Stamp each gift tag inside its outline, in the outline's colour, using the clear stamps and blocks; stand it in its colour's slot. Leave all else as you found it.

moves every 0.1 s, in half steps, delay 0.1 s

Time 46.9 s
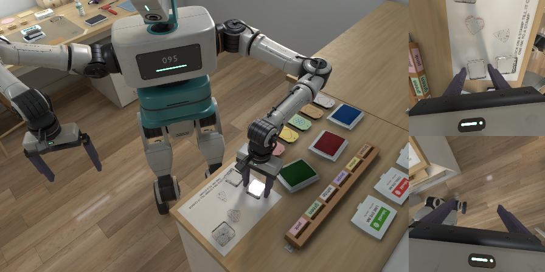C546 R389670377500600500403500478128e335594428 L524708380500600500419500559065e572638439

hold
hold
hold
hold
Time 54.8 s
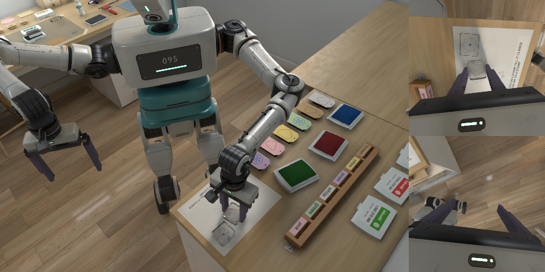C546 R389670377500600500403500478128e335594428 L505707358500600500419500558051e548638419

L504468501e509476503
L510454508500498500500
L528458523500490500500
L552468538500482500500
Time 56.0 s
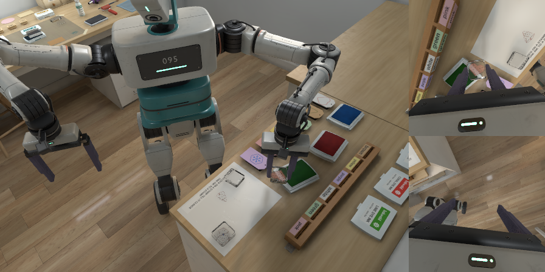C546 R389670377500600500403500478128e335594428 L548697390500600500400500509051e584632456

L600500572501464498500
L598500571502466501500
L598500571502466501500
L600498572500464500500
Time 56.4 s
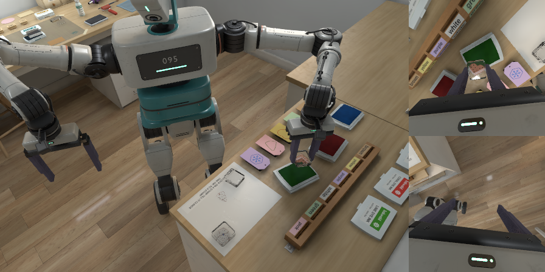C546 R389670377500600500403500478128e335594428 L572697407499600500402499479051e590632478

L598500571501464498500
L594502570503466499500
L583506559501470498500
L566510547500478500500
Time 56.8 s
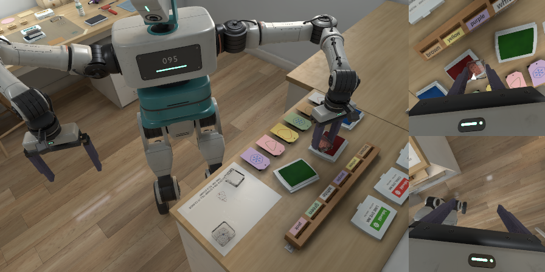C546 R389670377500600500403500478128e335594428 L589697420500600500409500458051e591629496

L540512529500486500500
L519512513
L507508505501498498500
hold
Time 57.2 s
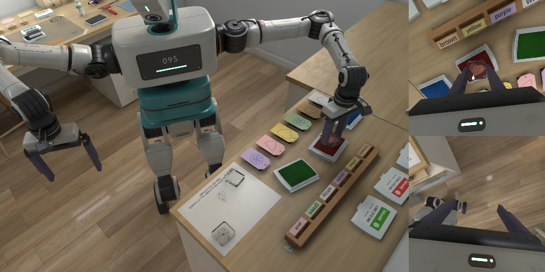C546 R389670377500600500403500478128e335594428 L595700424500600500412500452051e590629499

hold
hold
L500504500
L500508500
L500512500
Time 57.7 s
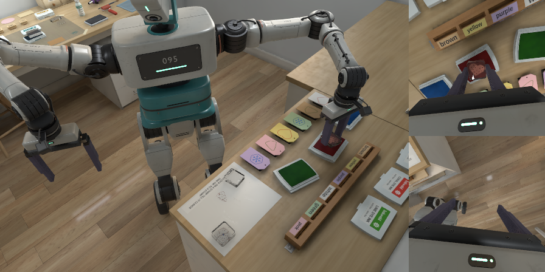C546 R389670377500600500403500478128e335594428 L595701424500600500412500452051e590629499

L500512500
L500510500
L500508500
hold
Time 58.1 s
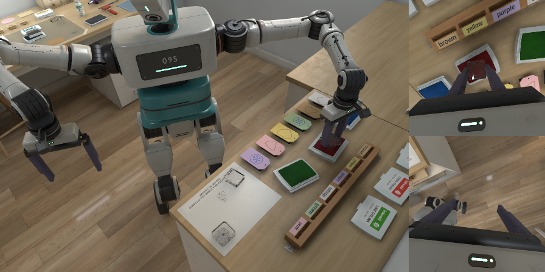C546 R388670377500600500403500478128e335594428 L595702424500600500412500452051e590629499

hold
L500498500
L499486502500498500500
L501470515500496500500
L506460532500492500500
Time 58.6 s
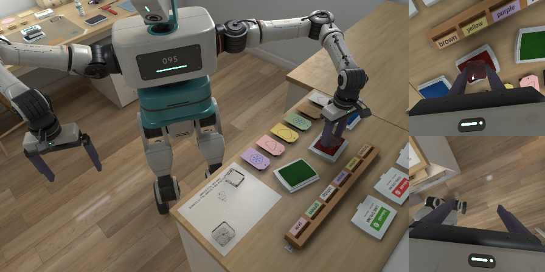C546 R389670377500600500403500478128e335594428 L595699426500600500413500451051e590629501

L513468564500482500500
L518482593500472500500e478488586
L521494614499468502500e465490602
L523498621501464503500e456492605
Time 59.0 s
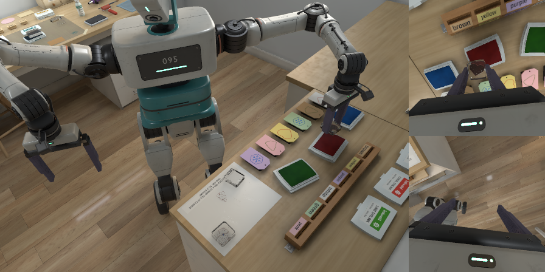C546 R389670377500600500403500478128e335594428 L599695444500600499423500436051e585626518

L523500625502464501500e445484599
L523502625502464501500e438484595
L521502620502466501500e436488583
L521504607500468500500e442494566
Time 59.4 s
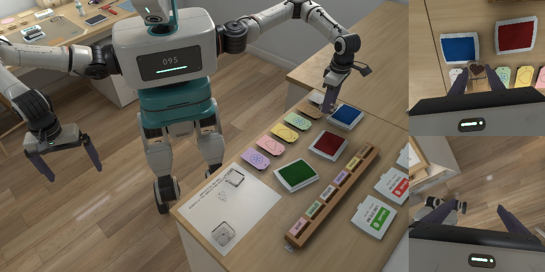C546 R389670377500600500403500478128e335594428 L604695471500600499443499418051e572623539

L515518584503476499500
L510526555503484499500
L505528527502492501500
L504520508
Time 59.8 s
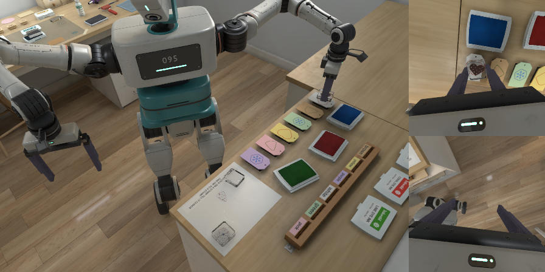C546 R389670377500600500403500478128e335594428 L606699484500600500455500411051e565623546

L502512501
hold
hold
hold
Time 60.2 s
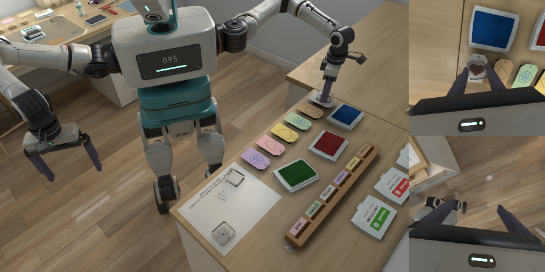C546 R389670377500600500403500478128e335594428 L606701484500600500455500411051e565623546

L501504498
L501508498500502500500
L500512500
L500514500501502498500
L500512500
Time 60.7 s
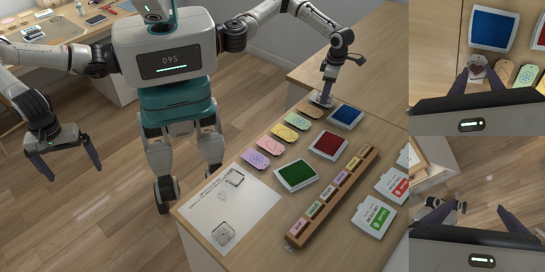C546 R389670377500600500403500478128e335594428 L607703484500600500454500411051e566623546

L500512500
hold
hold
hold
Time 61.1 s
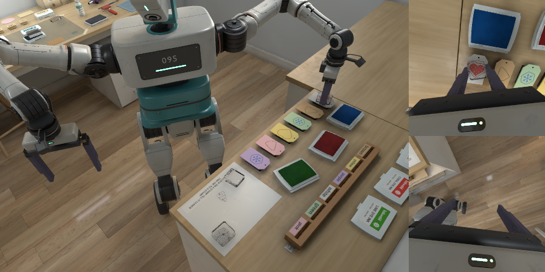C546 R388670377500600500403500478128e335594428 L607703484500600501454501411051e566623545

L500500500
L499486497498502499500
L497468486498506499500
L494456470500514500500e513502488
L489466436502528501500e536506466
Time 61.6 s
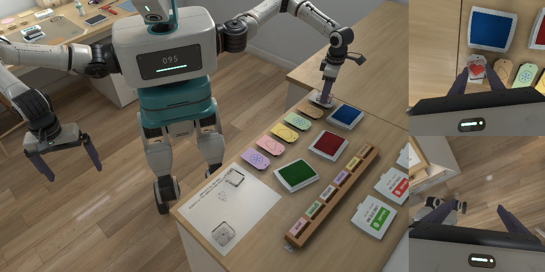C546 R388670377500600500403500478128e335594428 L606698481501600500449500414051e566623545

L482484402500542500500e555508441
L478494384500552500500e563508425
L476498377500556500500e563510412
L477500375499556502500e560516403
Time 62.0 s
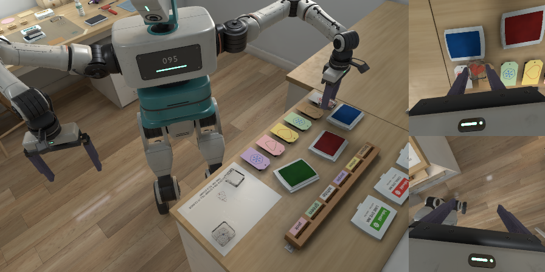C546 R389670377500600500403500478128e335594428 L602696461500600500425501434051e579625529

L476500377500556500500
L477502379498554499500
L478506388498550499500
L484516415498536499500
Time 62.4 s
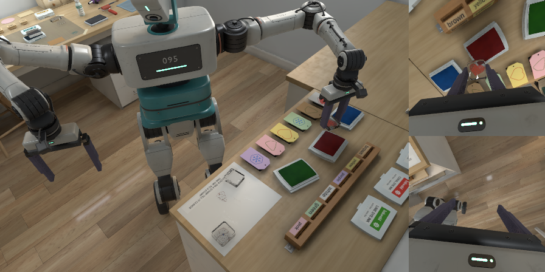C546 R389670377500600500403500478128e335594428 L596696431500600501403500474051e589628506

L489528447498522499500
L495530477498510499500
L499524496
L502516501
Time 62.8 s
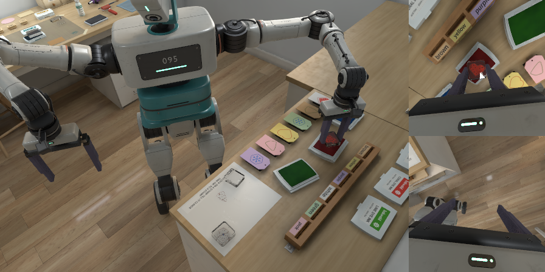C546 R389670377500600500403500478128e335594428 L595701424500600500401500484051e590629499

L500508500
L500508500
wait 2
L500500500
L499488502499502502500
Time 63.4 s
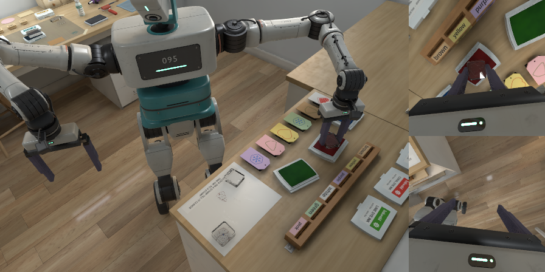C546 R388670377500600500403500478128e335594428 L595702424501600500401501484051e590629499

L492472506500506500500
L478462509500510500500
L453468519500522500500
L428480529500536500500
